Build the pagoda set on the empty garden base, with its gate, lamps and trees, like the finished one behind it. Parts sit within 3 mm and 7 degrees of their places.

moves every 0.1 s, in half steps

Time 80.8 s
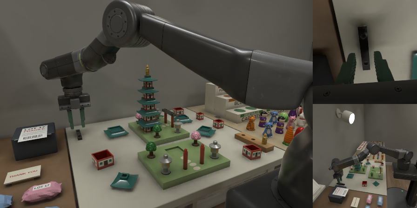C516 R420576434501600500590499544030e485487374

hold
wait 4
R503496500
hold
hold
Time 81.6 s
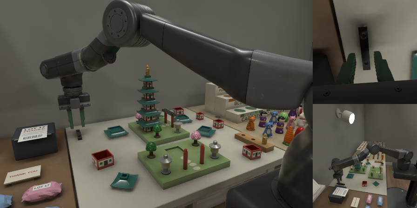C516 R420575434500600500590500544030e485487374

hold
R503516500
R503532500
R504540498499500502500
R503534500
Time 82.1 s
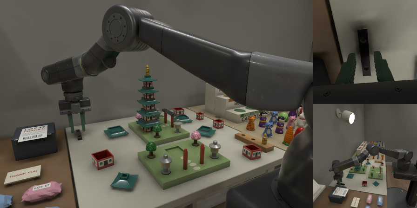C516 R420580434500600500590500544030e484490375

R503520500
hold
hold
R504498498500500500493
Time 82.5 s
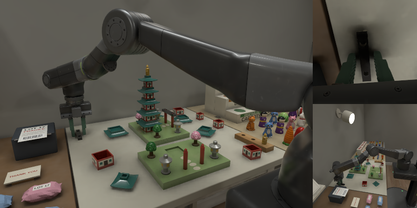C516 R420584434500600500590500544030e484491375

hold
hold
hold
R501496498502500501493
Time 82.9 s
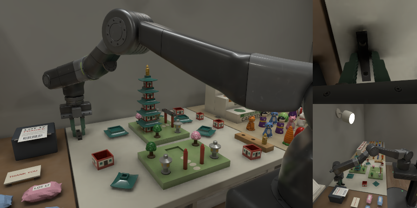C516 R420584434500600499590500544023e484491375

hold
R501498498500500500494
R503498500
R503500500500500500494
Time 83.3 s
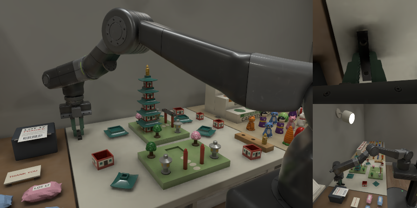C516 R420584434500600500590500544015e484491375

hold
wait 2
R509486495500502500500
R521472489500506500500
R547458473500516500500
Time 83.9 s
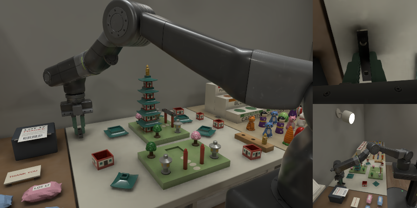C516 R423580432500600500591500541015e485487374

R568454459500524500500
R584454449500530500500
R590460444498534499500
R592466445498538499500
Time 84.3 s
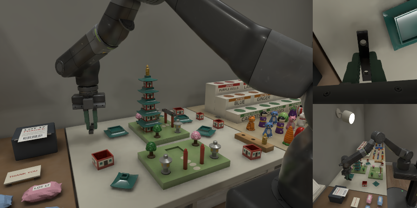C516 R440572421500600500598500518015e495463369

R589470445498538499500
R585472447500538500500
R582474450500538500500
R581478452498538499500
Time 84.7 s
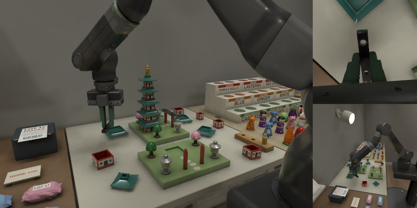C516 R458566410499600500599501490015e505447362

R581480452498540499500
R578480452498540499500
R578482452500538500500
R578484452501538498500
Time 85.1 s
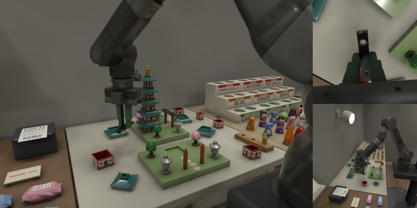C516 R475563400499600500592501461015e516436356

R580486451501538498500
R580486451498538499500
R582488450498538499500
R586488448500538500500
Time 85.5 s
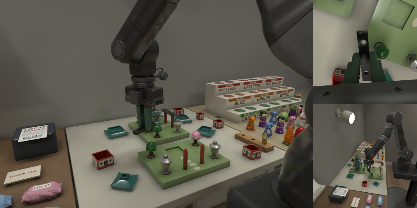C516 R490560391500600500579500439015e526428349

R589490445500538500500
R593494443500538500500
R594498442500538500500
R593500443500534500500
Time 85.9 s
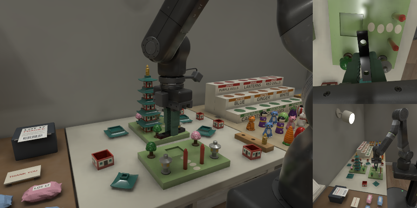C516 R511559378500600500556501417015e538421342

R585504447498528499500
R565508460498520499500
R544512473500512500500
R523508487500506500500
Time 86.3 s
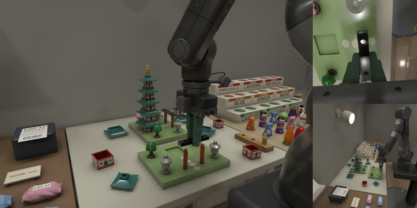C516 R523561370500600500545500411015e544418338

hold
hold
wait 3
R498500499
hold
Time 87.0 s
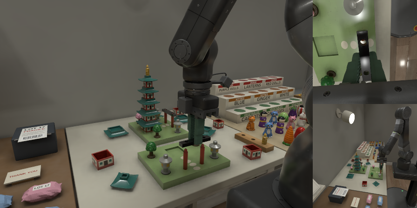C516 R524561370500600500545500411015e544418338

R500500500
hold
hold
R500510500
R500520500
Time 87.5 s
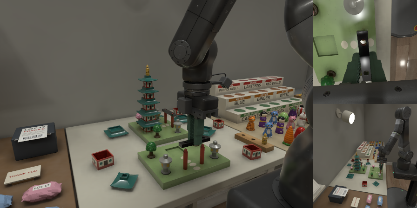C516 R524562370500600500545500411015e543418339

R500522500
R500518500500500500513
R503510500
R503504500
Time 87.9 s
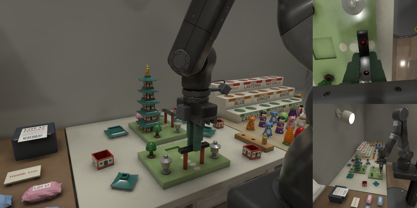C516 R524566370500600500545500411018e538421342

hold
hold
hold
R500486500
R494472501500500500536
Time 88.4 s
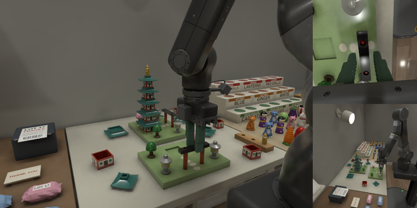C516 R524565370500600500545500411028e539420341

R473470505500498500500
R447476509
R418484514500496500500
R400492518500494500500
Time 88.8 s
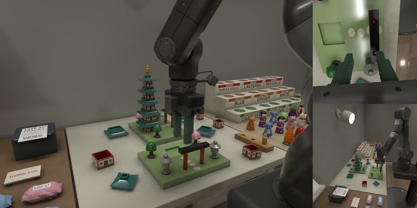C516 R513560372500600500546500411049e540419339

R391496519500492500500
R390500517500492500500
R391502519502492501500
R391504519502492501500
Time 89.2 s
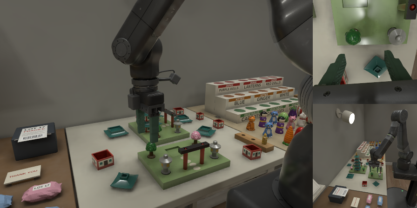C516 R489560376501600500551500414064e527425341

R391508519499492502500
R394514518499492502500
R401522516500494503500
R413530513502496501500
